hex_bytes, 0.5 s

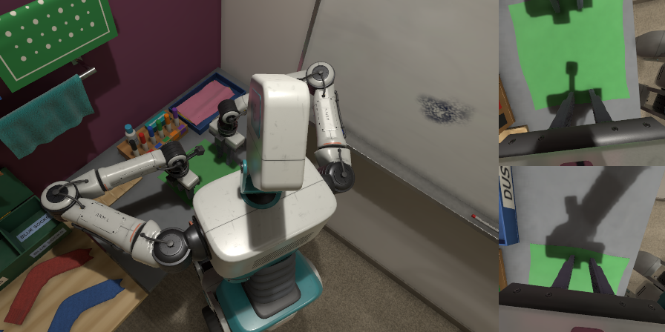R -11 1029 671, -3 100 -4, 76 0 -65, 36. L -141 1027 520, 5 100 5, 76 0 -65, 36. Base. Camera 1799, 7 85 53, 100 -8 0

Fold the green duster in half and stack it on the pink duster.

7FF7FC85B800800800B7780480186D800800800B7C800800800
